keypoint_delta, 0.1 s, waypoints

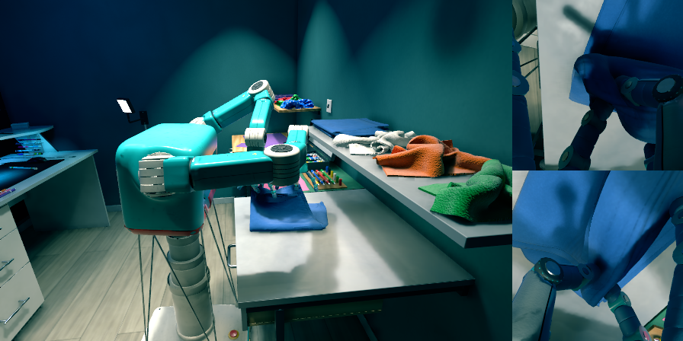R 142 414 957, -1 100 5, 18 -5 98, 2, tips 0 -6 119, 75 0 122, 0 9 120, -75 0 122. L -11 418 940, -1 100 -1, 52 1 85, 2, tips 0 25 122, 83 0 119, 0 10 118, -75 0 122. Base. Camera 1298, -1 33 94, 100 3 0

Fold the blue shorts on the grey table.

R500523525500500502499501493t500519485i501500500m500470474r500500500 L500524524497499496503499503t500473485i502500498m500527470r500500500 B500500500
